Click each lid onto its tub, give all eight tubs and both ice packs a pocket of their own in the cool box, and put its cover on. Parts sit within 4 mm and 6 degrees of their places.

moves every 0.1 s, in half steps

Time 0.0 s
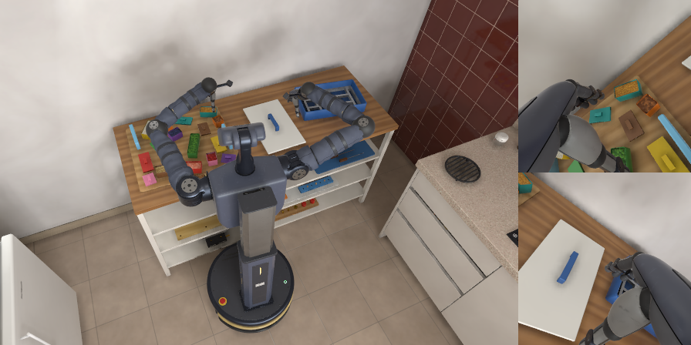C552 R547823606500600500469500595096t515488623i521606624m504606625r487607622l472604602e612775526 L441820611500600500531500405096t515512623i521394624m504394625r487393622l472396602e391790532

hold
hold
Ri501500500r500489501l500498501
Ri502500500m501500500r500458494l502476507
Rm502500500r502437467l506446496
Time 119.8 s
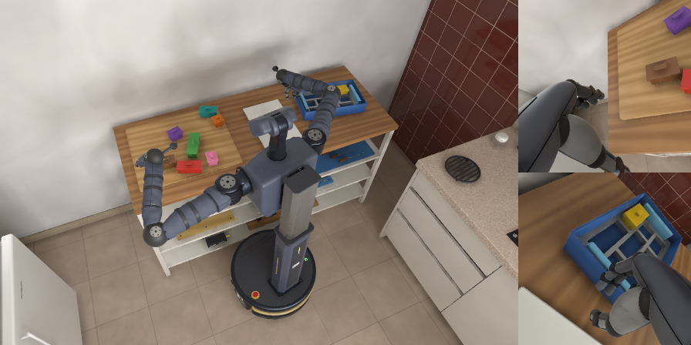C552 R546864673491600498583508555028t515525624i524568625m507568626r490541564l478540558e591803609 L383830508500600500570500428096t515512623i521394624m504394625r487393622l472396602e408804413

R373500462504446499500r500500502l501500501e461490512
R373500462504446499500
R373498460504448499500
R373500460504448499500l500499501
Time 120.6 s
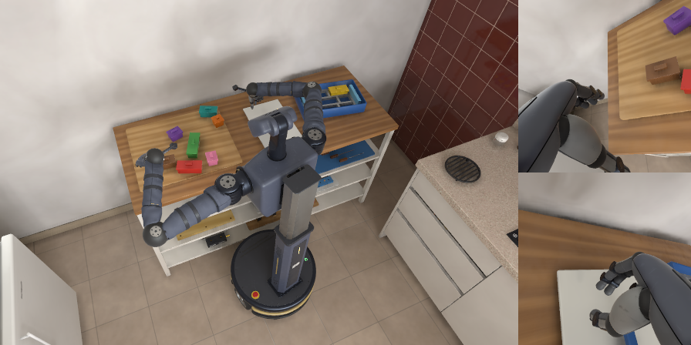C552 R494864657496600498522503597028t515525624i524568625m507568626r490541566l479539560e567802613 L383830508500600500570500428096t515512623i521394624m504394625r487393622l472396602e408803413

R373500462504446499500e423498499
R373498462502446498500e424504495
R374498463502448498500e422506491
R379500461502450498500e421506487
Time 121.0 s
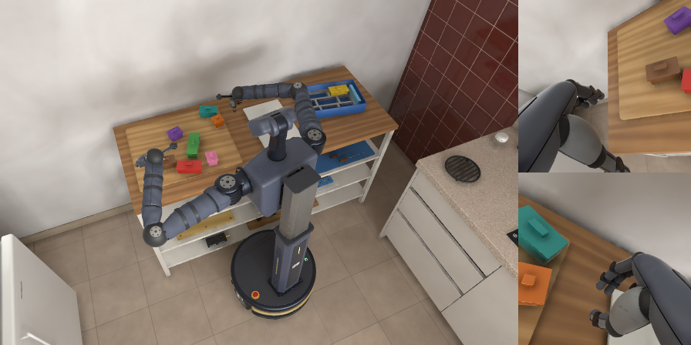C552 R463864647498600499477500597028t515525624i524568625m507568626r490541566l479539560e549802612 L383830508500600500570500429096t515512623i521394624m504394625r487393622l472396602e408804413

R390502465500454498500e426510483
R409502472500462498500e434512483
R442508484500476500500e460512487
R471512493500488502500e481506493
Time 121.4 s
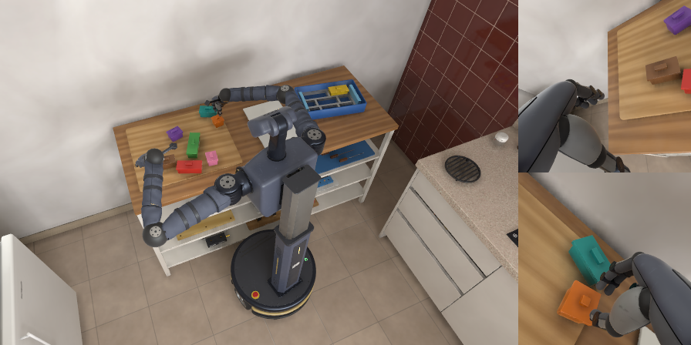C552 R443865641501600500451501587028t515525624i524568625m507568626r490541566l479539560e535804609 L383830508500600500570500429096t515512623i521394624m504394625r487393622l472396602e408804413

R492510499e496502497
Re502502500
R502500500500500500500
hold
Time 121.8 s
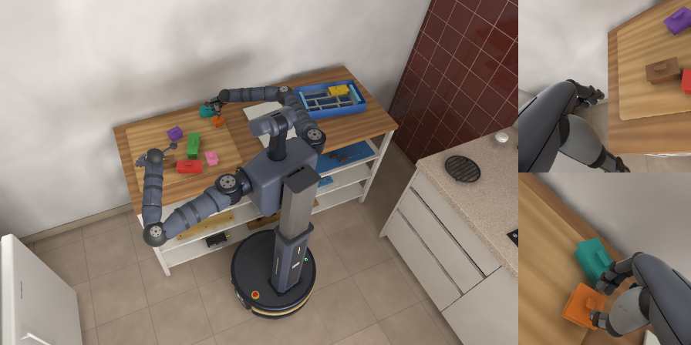C552 R442866641500600499449501586028t515525624i524568625m507568626r490541566l479539560e534805609 L383830508500600500570500428096t515512623i521394624m504394625r487393622l472396602e408804413

hold
R500512500
R502524500502498500500
R502532500
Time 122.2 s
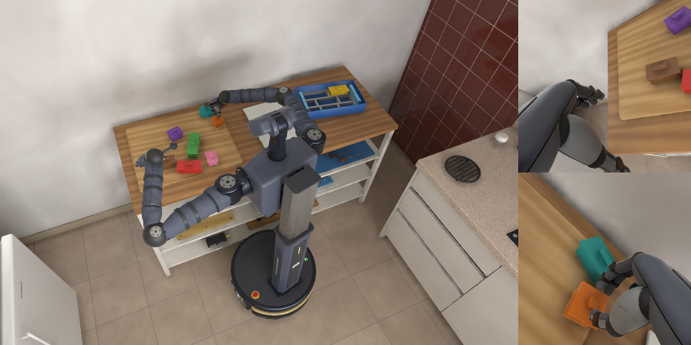C552 R442869641500600500449500586028t515525624i524568625m507568626r490541566l479539560e534806608 L383830508500600500570500428096t515512623i521394624m504394625r487393622l472396602e408804413

R502530502500498500500
R500524500
R500514500
hold
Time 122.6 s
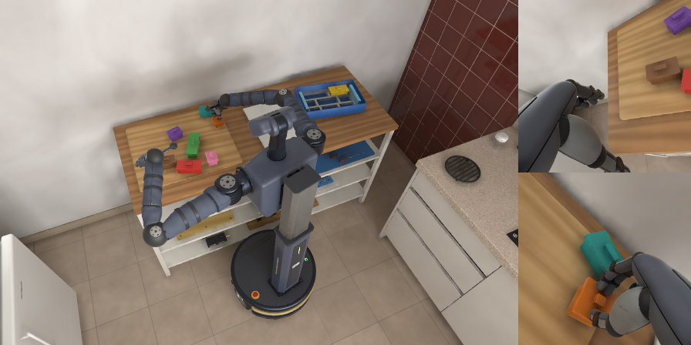C552 R442874641500600500448500585028t515525624i524568625m507568626r490541566l479539560e534809608 L383830508500600500570500428096t515512623i521394624m504394625r487393622l472396602e408804413

Rt500501500
Rm500501500
hold
Rt500504500i500496500m500495500
Rt500512500i500489500m500489500
Rt500505499i500498500m500498499
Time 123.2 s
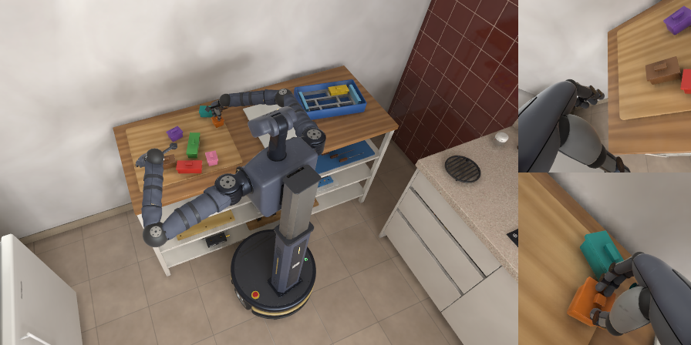C552 R442874641500600500448500585020t515528625i524563626m507563626r490541566l479539560e534809608 L383830508500600500570500428096t515512623i521394624m504394625r487393622l472396602e408804413

Rt501511497i499496499m499496498r500500498l500501498
R500500500t501510496i499496498m499496497r500500497l501500497
R500486500t501511497i499494498m500494498l501501497
R500466500m500495499r500500497l501501498
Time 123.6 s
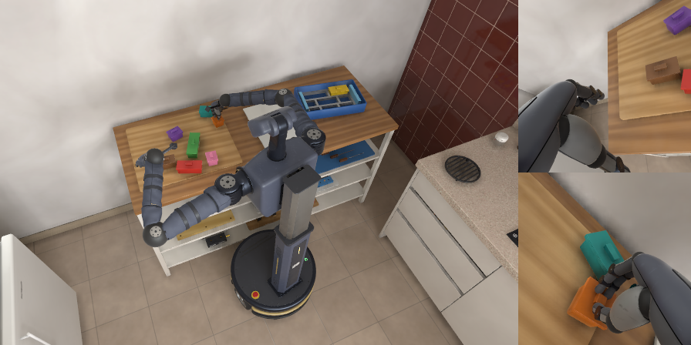C552 R442873641500600500448500585012t515534623i523561625m506561624r490541563l479539557e534809608 L383830508500600500570500428096t515512623i521394624m504394625r487393622l472396602e408804413

R502428502r500500497l500500498e508460503 Le500500502
R506402503l500500498e516446503
R525416506500502500500r500500497l500500498
R551448513500504500500
